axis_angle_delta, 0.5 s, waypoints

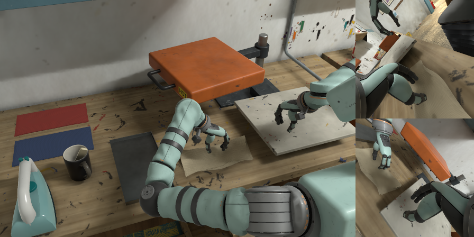R 417 -30 153, 0 -1 -100, 98 17 0, 32, tips 13 17 105, 18 61 105, 3 62 105. L 486 172 49, -1 -2 -100, 1 100 -2, 37, tips 13 -15 105, 18 -64 106, 3 -64 105. Camera -271 556 832, 75 -24 -61, -32 -95 -1

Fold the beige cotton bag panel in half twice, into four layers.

right position: 0.0 0.0 0.0; gripper: 3.2; thumb: 0.0 0.0 0.0; index: 0.0 0.0 0.0; middle: 0.0 -0.1 0.0
left position: -0.1 -0.4 -3.6; rotation: 0.06 -0.08 -1.00 3.0; gripper: 6.2; thumb: 0.0 1.3 0.0; index: 0.0 -1.2 0.0; middle: 0.0 -1.2 0.0
